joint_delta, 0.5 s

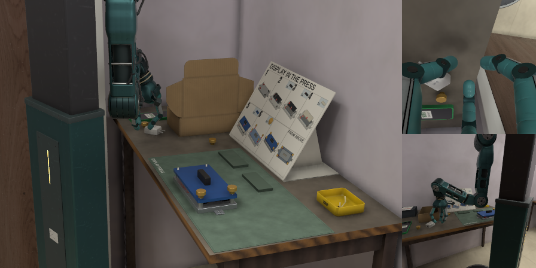R joints -49 -5 121 -34 -110 -100, 285 180 58, -6 15 -99, -72 68 15, 37, tips 0 -27 153, 23 13 152, -23 13 152. Torso joints 723. Base. Camera -915 -1382 731, 65 68 -34, 73 -68 2

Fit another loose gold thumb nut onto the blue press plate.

R459719267437529447500i500500500m501500499
